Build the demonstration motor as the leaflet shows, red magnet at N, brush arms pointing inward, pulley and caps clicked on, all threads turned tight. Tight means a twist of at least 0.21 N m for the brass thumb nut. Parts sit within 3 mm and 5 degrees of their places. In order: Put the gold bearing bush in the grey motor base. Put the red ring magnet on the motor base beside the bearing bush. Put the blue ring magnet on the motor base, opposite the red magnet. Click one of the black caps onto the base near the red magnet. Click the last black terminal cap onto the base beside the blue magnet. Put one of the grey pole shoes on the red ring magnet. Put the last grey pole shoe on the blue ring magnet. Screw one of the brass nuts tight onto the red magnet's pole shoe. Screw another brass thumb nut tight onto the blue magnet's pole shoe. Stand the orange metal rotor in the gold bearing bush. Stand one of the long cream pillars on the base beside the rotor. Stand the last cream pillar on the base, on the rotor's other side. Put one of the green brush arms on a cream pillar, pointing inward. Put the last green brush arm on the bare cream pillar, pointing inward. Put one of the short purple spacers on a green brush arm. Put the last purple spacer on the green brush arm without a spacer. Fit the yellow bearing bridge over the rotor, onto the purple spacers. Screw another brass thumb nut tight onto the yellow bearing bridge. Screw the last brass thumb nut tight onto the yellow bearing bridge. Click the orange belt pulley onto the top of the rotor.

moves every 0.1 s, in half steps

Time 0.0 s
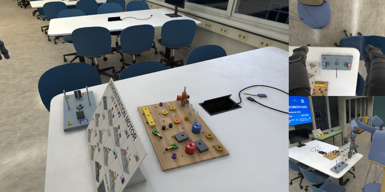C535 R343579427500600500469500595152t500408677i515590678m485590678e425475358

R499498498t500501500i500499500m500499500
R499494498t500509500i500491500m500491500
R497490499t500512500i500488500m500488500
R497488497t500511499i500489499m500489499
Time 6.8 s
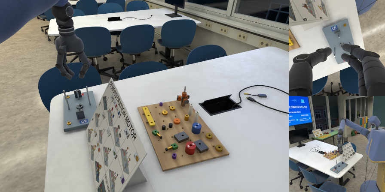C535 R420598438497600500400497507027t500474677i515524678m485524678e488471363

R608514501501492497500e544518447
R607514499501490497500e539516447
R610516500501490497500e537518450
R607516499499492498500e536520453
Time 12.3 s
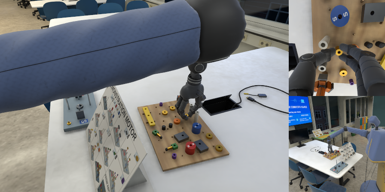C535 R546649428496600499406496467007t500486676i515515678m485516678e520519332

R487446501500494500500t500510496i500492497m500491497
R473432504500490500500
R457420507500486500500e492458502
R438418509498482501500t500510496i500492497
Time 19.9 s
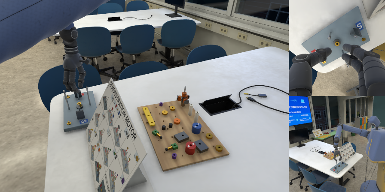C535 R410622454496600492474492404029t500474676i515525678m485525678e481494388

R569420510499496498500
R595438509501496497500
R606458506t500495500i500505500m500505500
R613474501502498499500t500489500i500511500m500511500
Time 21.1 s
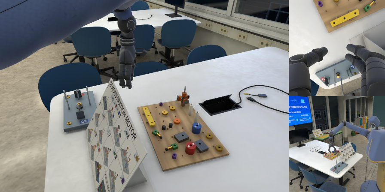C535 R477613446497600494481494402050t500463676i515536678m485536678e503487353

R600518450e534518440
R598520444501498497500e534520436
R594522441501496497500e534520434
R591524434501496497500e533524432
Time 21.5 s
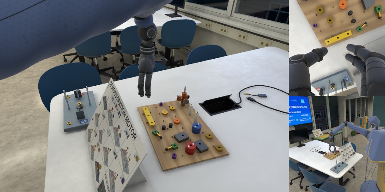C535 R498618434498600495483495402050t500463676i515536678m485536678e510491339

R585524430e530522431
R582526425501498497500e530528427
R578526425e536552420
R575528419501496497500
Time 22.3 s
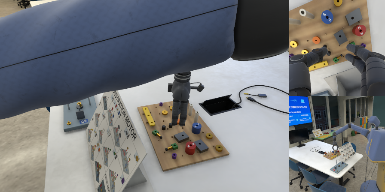C535 R530631400499600497487497401051t500463676i515536678m485536678e521505303

R551532406502496499500e513554408
R541532413e510556416
R532530426499498498500e505540434
R520526447499498498500
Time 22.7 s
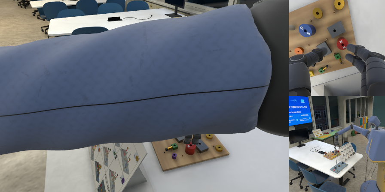C535 R538638383499600498489498401051t500463676i515536678m485536678e523514285

R510522465
R503512483
hold
hold
hold
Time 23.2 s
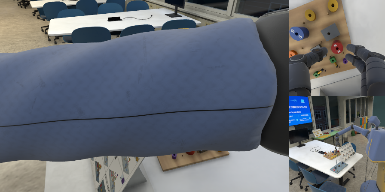C535 R539641379500600498490498401051t500463676i515536678m485536678e523516281

R497508499
R497520499e504526505
R498528501e505534502
R498528501t500503500i500496500m500496500
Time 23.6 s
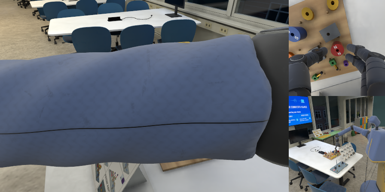C535 R539646380500600498490498401050t500463676i515536678m485536678e524520282

R497522499t500511500i500489500m500488500
R497514499t500511500i500489500m500488500
R497506499t500511500i500489500m500489500
Rt500502499i500498499m500498499
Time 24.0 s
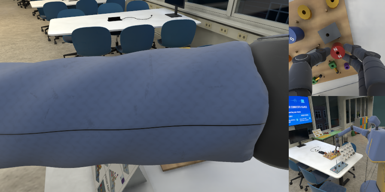C535 R539649379500600498490498401030t500473677i515527678m485525678e524522282

Rt500507497i500494498m500495498
Rt500513495i500489496m500491496
Rt500514495i500488496m500490496
Rt500515495i500487496m500489497
R497494499
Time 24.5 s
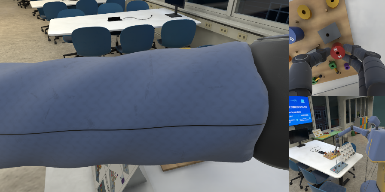C535 R539649380500600498490498401028t500474675i515526677m485524677e524522282

R497486499
R498474501t500512496i500489497m500492497
R493462510500502500500t500510497i500491498m500493498
R488454523500506500500t500509497m500494498
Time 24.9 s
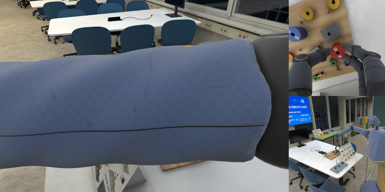C535 R539644381500600498489498401029t500474676i515526678m485524677e524521282

R480452547500510500500t500511497i500490498m500492498
R472454563500512500500t500513496i500488497m500491497
R461456582500514500500t500515495i500487496m500490497e499474575
R453458590500516500500e496470583
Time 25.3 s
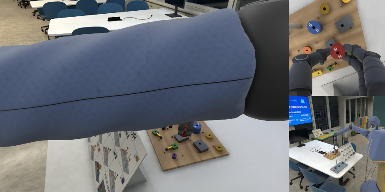C535 R533636395499600498479498402028t500474676i515526678m485524677e524516292

R446458593500516500500i500486496m500489497
R442462590500514500500
R439466587500514500500
R434468587502514499500e486482585
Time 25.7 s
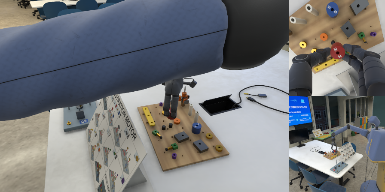C535 R521629414500600498469498405028t500474676i515526678m485524678e522511310

R431468585502514499500
R427468580501514502500
R422470580501514502500
R421474576500514500500e478490581
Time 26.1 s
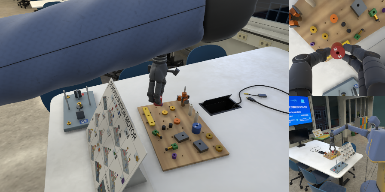C535 R507624431499600498459498409028t500474676i515526678m485524678e519508327

R415474574500512500500e470470582
R415474568500512500500e462456581
R411474565502514499500e464468576
R408476562503514501500e467486572
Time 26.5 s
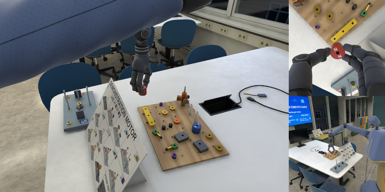C535 R489620446500600498450498413028t500474676i515526678m485524678e511500344

R408478558501514502500
R404478555501514502500
R400482550500514500500e459482569
R398482547500512500500e450466569
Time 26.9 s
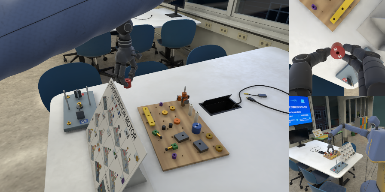C535 R469616457499600498442498419028t500474676i515526678m485524678e504497359

R395482544500512500500e451474566
R393484540503514501500e460494560
R392488534501514502500e463504559
R393490530501514502500e460506560
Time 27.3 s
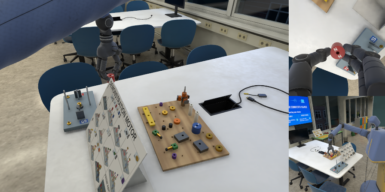C535 R450614465499600499435498424028t500474676i515526678m485524678e494493372

R390494524500514500500e459508559
R388496520500514500500e458510557
R387500517501514502500e459512554
R387504512501516502500
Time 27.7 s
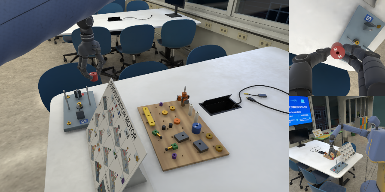C535 R424614470499600499426498432028t500474676i515526678m485524678e485494384

R391512506500516500500e450502554
R395520502500516500500e442486551
R413530498500514500500e456502542
R432536496501512502500e474524534
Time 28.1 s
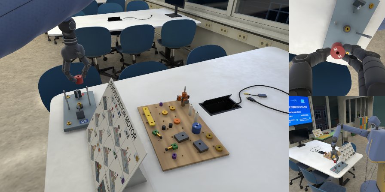C535 R405620470499600499419499441028t500474676i515526678m485524678e473493395

R458538495501508502500
R479532497501504502500
R490518498
hold
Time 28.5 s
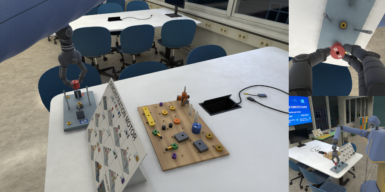C535 R401626470498600499418498443028t500474676i515526678m485524678e472498399

R497496499
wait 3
R497498499
hold
hold
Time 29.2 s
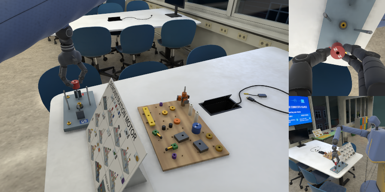C535 R401626470498600499418498443028t500474676i515526678m485524678e472498399

hold
R497508499
R497518499497502499500
R497516499
R496508500500500500500
